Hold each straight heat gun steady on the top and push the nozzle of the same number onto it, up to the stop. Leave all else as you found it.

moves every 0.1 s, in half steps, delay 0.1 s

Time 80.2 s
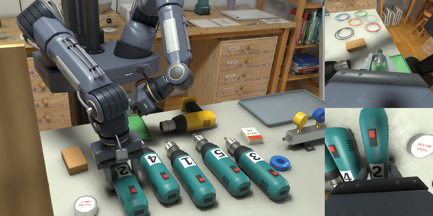C529 R482643408512599506409513462055e426557460 L468625459419558494498508600034e505537517

L511506486470534458500
L513510487470534458500
L511510486472534459500
L514508485470534458500
L512506484470532458500
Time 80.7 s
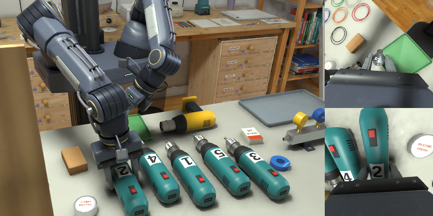C529 R482643408512599506409513462055e426557460 L471628454445583496536528589034e493532519

L513506482471534456500
L514504481471534456500e441490510
L514504481470534458500e440490512
L513504482470532458500
L514502481470532458500
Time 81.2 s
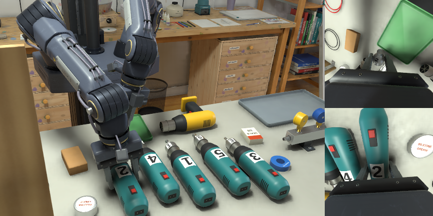C529 R482643408512599506409513462055e426557460 L475629449478596483572528564034e479528522

L513502480470534458500
L513500480472534459500
L513500480472532459500
L509498482473528464500
L507498485479524470500
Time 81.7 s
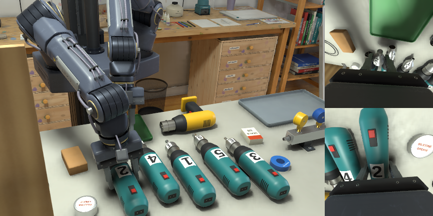C529 R482643408512599506409513462055e426557460 L478630443505591460594509532034e466526526

L505496492487514483500
L503498499494506491500
L501500503
L501500503
hold
